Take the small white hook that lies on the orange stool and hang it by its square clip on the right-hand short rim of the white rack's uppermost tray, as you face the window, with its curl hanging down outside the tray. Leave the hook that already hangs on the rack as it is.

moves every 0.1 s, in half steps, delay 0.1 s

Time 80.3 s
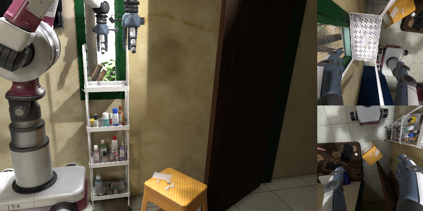C518 R472522531500600500479500598126t500425645i523574647m500574647r477574647e423449470 L421533618500600500521500402126t500576645i523426647m500426647r477426647e385442556

hold
Li500498499r500498499
Li500490495r500490495
Li500486493r500486493
Li500480489r500480489
Li500485491r500485491
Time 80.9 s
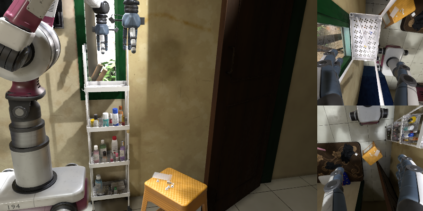C518 R472522531500600500479500598126t500425645i523574647m500574647r477574647e423449470 L421533618500600500521500402126t500576645i523416642m500426647r477416642e385442556

Li500487491r500487491
Li500491492r500491492
hold
Lt500499500i500496497m500501500r500496497
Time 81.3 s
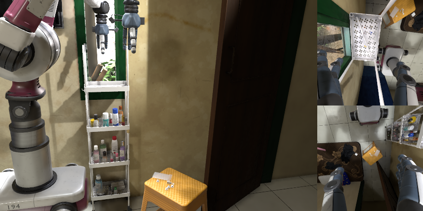C518 R472522531500600500479500598126t500425645i523574647m500574647r477574647e423449470 L421533618500600500521500402126t500576645i523400631m500426647r477400631e385442556

R504510481 L503512490497502501500t500491500m500509500
R511524453 L509528477496506500500t500488500m500512500
R516538428 L515550458493510500500t500489500m500511500
R518544413 L519566439488514500500t500491499m500511499
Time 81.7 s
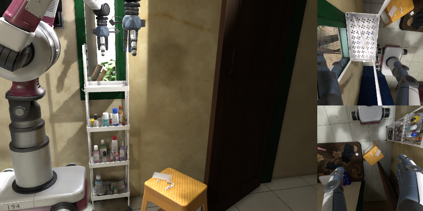C518 R473525525500600500479500598126t500425645i523574647m500574647r477574647e424449466 L423537615500600498518498402113t500567646i523397629m500436647r477397629e385443556

R519548409 L524574431487516499500t500492500m500511500
R520548410 L526572427488518497500t500493500m500511500
R520548410 L532568426489516496500t500494500m500512500
R521548408 L541566427489516496500t500493500m500512500
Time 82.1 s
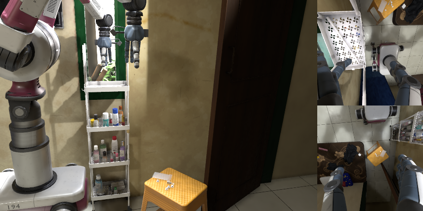C518 R477535506500600500479500598126t500425645i523574647m500574647r477574647e425449454 L428552601500599489506489401092t500558646i523397629m500449647r477397629e389444558

R519548409 L549562429491516495500t500493499m500512500
R520548410 L555560430492516493500t500492499m500512500
R520546410 L558558432492514493500t500491500m500512500e539520528
R520546410 L561560436494512494500t500491500m500512500e545524531
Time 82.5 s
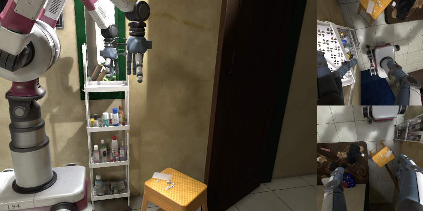C518 R481545487500600501478499598126t500425645i523574647m500574647r477574647e427451442 L438565586501599483495483402070t500551645i523397629m500463647r477397629e397447560

R517540424 L566562443495510493500t500490500m500512500e551534523
R512530444 L568566452496510491500t500491500m500512500
R507516469 L570572460498510492500t500489500m500505500
R502506489 L570576467500510493500t500488500m500505500
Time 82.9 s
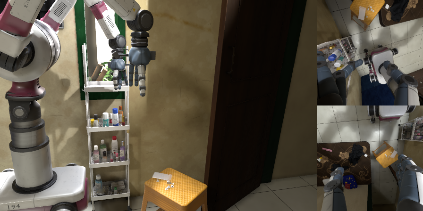C518 R484553473500600501478499598126t500425645i523574647m500574647r477574647e429454432 L451578574503598480486481403047t500541645i523397629m500476647r477397629e407455564

L569578473501508491500t500488500m500504500
R500500500 L570580476500508488500t500488500
L562572481501506491500t500494500m500502500
L550560485501504491500t500491497i500502501m500514495r500502501
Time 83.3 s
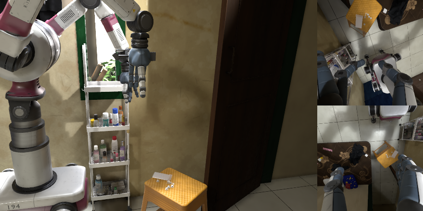C518 R484553472500600500479500598126t500425645i523574647m500574647r477574647e429454431 L465595568507598480479482404030t500528645i523397629m500480647r477397629e421468567

L535538492501504494500t500496500i500501500m500500499r500501500
L515516497t500494499i500501500m500506498r500501500
L504504500t500488496i500503503m500514494r500503503
Lt500499500i500498499m500499501r500498499
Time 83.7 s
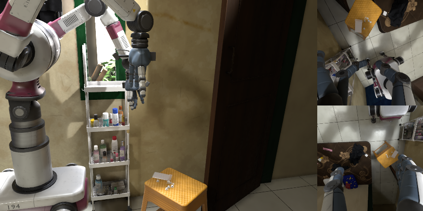C518 R484553472500600500479500598126t500425645i523574647m500574647r477574647e429454432 L471601566509598480476483404018t500522644i523399630m500486645r477399630e427476567

Lt500501501m500492503
R500502500
R502512501e503508502 L500510500e503508506
R503526499499500502500e508518507 L500526500e509520517
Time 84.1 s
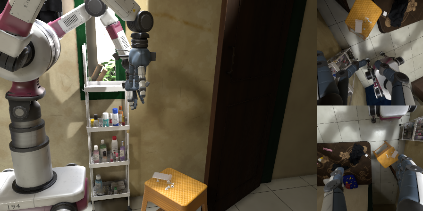C518 R484553472500600500479500598126t500425645i523574647m500574647r477574647e429454432 L471602566510598480476483404020t500520644i523397629m500483646r477397629e427476568

R504542500e510528511 L499544502499500502500e515534522
R503554502e513534510 L502554501m500499500e518542525
R502554501499500502500e512536507 L500554500499498502500e520542521
R500550500e511536504 L498550499e520540521
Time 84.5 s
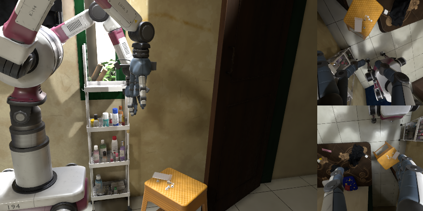C518 R485563473499600499479500598126t500425645i523574647m500574647r477574647e432460433 L471612566509598480477482404022t500521645i523397629m500481647r477397629e430483572

R500546500e510534503 L498546499e519536518
R500544500502500501500e513538494 L500544500e519536518
R497542501501498503500e528562452 L500542500e519534518
R497542501e542590413 L500542500e521534519
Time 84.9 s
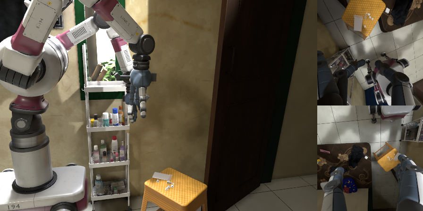C518 R485573473498600500479500598126t500425645i523574647m500574647r477574647e434467434 L471621566508598480477482404023t500521645i523397629m500481647r477397629e434491576

R501544498e547608400 L501542498e520534521
R503538499e543610414 L500538500e518530520
R502536501501502498500e543618419 L499538502e519532523
R500534500e539614430 L502534501e517530522
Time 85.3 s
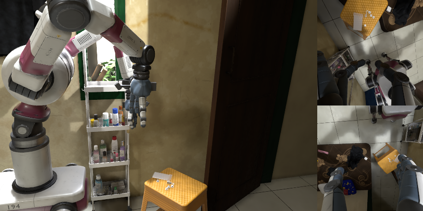C518 R485581473497600500478500598126t500425645i523574647m500574647r477574647e443488416 L471630566509598480477482404023t500521645i523397629m500481647r477397629e438498580

R499526497499500497500e530602446 L503524499e512522519
R497510498499500497500e517574463 L502510501501500498500e504510514
R496498500 L502498501e497498510
R497494501501500498500e501506494 Le495496501
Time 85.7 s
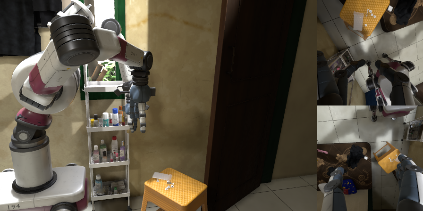C518 R485586472500600500479500598126t500425645i523574647m500574647r477574647e449508404 L471634567509598480477483404023t500521645i523397629m500481647r477397629e441502584

hold
L497508501500500500500
R504508500
L500502500
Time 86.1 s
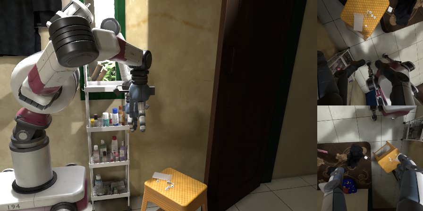C518 R485585472500600500479500598126t500425645i523574647m500574647r477574647e449509403 L471634566510598480477483404023t500521645i523397629m500481647r477397629e440502585

L513518494502502497500
L532544489504502493500
L549566484506502490500
L557576482507500483500
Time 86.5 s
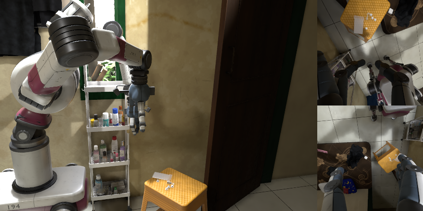C518 R485585472500600500479500598126t500425645i523574647m500574647r477574647e449509403 L476639565513597482475486404023t500521645i523397629m500481647r477397629e443506584

L558580481507500481500
L560584482507502481500
L561586480507502481500
L561584480505502480500
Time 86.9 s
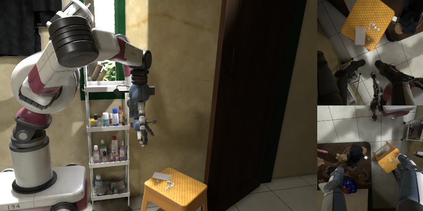C518 R485585472500600500478500598126t500425645i523574647m500574647r477574647e449509403 L488656561524596487473493404023t500521645i523397629m500481647r477397629e452522584

L560584482505502480500
L560586484503502479500
L558586483502502476500
L557586485503502476500
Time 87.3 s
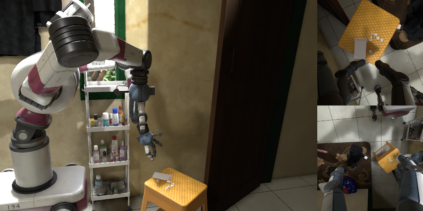C518 R485585472500600500478500598126t500425645i523574647m500574647r477574647e449509403 L501674557537592489471500404023t500521645i523397629m500481647r477397629e458543584

L557586485503504476500
L557586485500504477500
L551574488499504478500
L539556493499504481500
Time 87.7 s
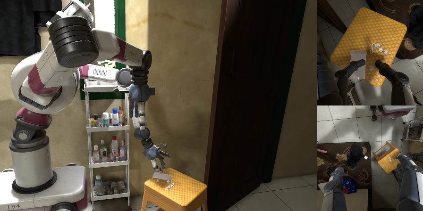C518 R485585472500600500478500598126t500425645i523574647m500574647r477574647e449509403 L513691554551585489469506405023t500521645i523397629m500481647r477397629e458567585

L525532496
L510518499
L503508499
hold
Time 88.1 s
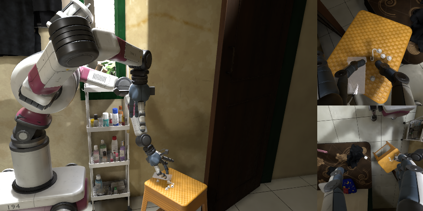C518 R484585472500600500478500598126t500425645i523574647m500574647r477574647e449509403 L517697553556582488468508406023t500521645i523397629m500481647r477397629e455579585

hold
hold
L506516497500494500500m500501500
L511532493500486500500t500497499i500502501m500506498r500502501
L513538489500484500500t500497500i500501500m500503500r500501500
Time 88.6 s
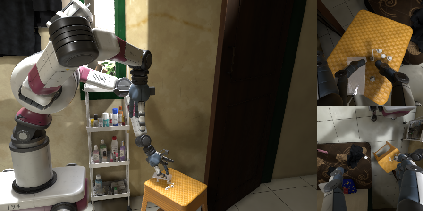C518 R484585472500600500478500598126t500425645i523574647m500574647r477574647e449509403 L518699553556582489469508405023t500521645i523397629m500481647r477397629e455581584

L512532491501486498500t500498499m500503499
L509524493t500496499i500504503m500506498r500504503
L505516496t500500501i500499499m500501500r500499499
L503510499t500498500i500500501m500504499r500500501
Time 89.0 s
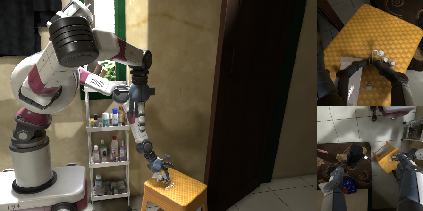C518 R484585472500600500478500598126t500425645i523574647m500574647r477574647e449509403 L520705551557582494478508403015t500518644i523399630m500485645r477399630e453589576

L498506499t500500501i500497498m500496502r500497498
hold
Lt500501501
Li500499499r500499499
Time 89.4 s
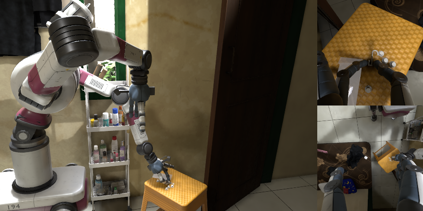C518 R484585472500600500478500598126t500425645i523574647m500574647r477574647e449509403 L520706551558582494478508403014t500517644i523398630m500485646r477398630e452591575

Lt500497501m500504500
Lt500496500i500498498m500505500r500498498
Lt500496500m500505500
Lt500495500m500505500
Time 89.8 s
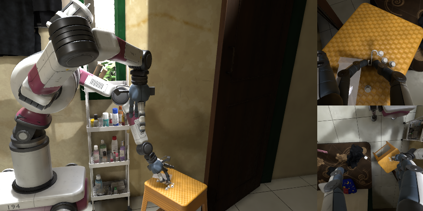C518 R484585472500600500478500598126t500425645i523574647m500574647r477574647e450509403 L520706551557582494478508403010t500515645i523399631m500487647r477399631e452590575

Lt500495500m500505500
Lt500499500m500502499
Lt500497498i500499499m500507496r500499499
Lt500496498i500503502m500509496r500503502
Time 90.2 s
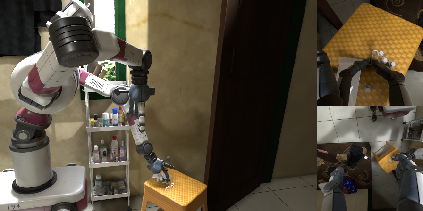C518 R484585472500600500478500598126t500425645i523574647m500574647r477574647e450509403 L520706551557582494478508403007t500514645i523400631m500489647r477400631e452590575

Lt500494498i500505504r500505504
L501496503i500505504r500505504
L501488503499500502500i500503502r500503502
L499468506495498504500t500495498m500507497
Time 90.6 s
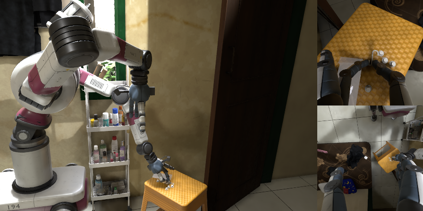C518 R485585472500600500478500598126t500425645i523574647m500574647r477574647e450509403 L520706551557582494478508403006t500513645i523407637m500490647r477407637e452590575

L492450509493496508500t500497499i500499499m500505498r500499499
L488438516486490515500i500496497r500496497
L482440522481486524500i500494496r500494496
L482446527479484527500m500506498
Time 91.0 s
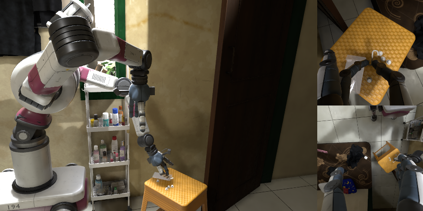C518 R484585472500600500478500598126t500425645i523574647m500574647r477574647e449509403 L519696554551585490483499401006t500513645i523410640m500489647r477410640e456579580

L480450526479484527500t500496498m500507497
L480452523479484527500t500495498i500498499m500508497r500498499
L480454523479482527500i500501500m500509497r500501500
L479456520479482527500i500502501r500502501
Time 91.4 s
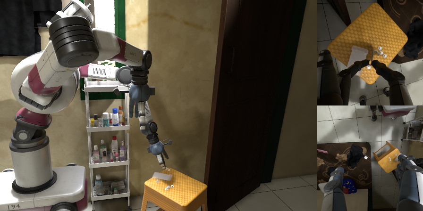C518 R485585472500600500478500598126t500425645i523574647m500574647r477574647e449509403 L514685558536591482496482402006t500513645i523406637m500489647r477406637e459563584

L479458520480482526500i500503502r500503502
L483462518485484521500i500506504r500506504
L486472512489486519500
L491484507i500504502m500507497r500504502
